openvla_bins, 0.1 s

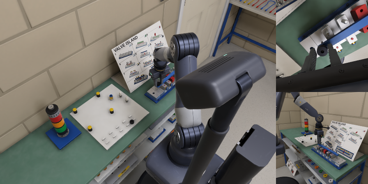R 122 -54 1367, 0 64 77, 88 -37 30, 30. Base. Camera 1904, 0 -65 -76

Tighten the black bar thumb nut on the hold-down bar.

128 128 128 127 100 95 69 128 128 128
